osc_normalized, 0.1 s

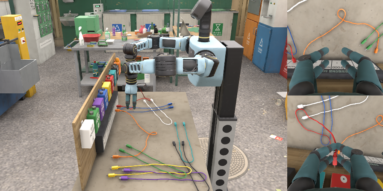R 476 -54 1073, -1 -1 -100, -17 99 -1, 0, tips 19 -2 129, 19 7 132, -19 10 131, -19 -11 130. L 463 160 1025, 3 -1 -100, 1 100 -1, 30, tips 19 23 131, 19 -23 131, -19 -24 131, -19 23 131. Base. Camera 346 1466 1657, 3 -91 -40, -100 -3 -1

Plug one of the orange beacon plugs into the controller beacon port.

[0.059, 0.055, -0.009, -0.004, 0.005, -0.043, 0.99, 0.000, 0.000, 0.000, 0.000, 0.000, 0.000, 0.000, 0.000, 0.000, 0.000, 0.000, 0.000, -0.056, 0.148, 0.076, 0.000, 0.000, 0.000, 0.46, 0.000, 0.000, 0.000, 0.000, 0.000, 0.000, 0.000, 0.000, 0.000, 0.000, 0.000, 0.000, 0.000, 0.000, 0.000]
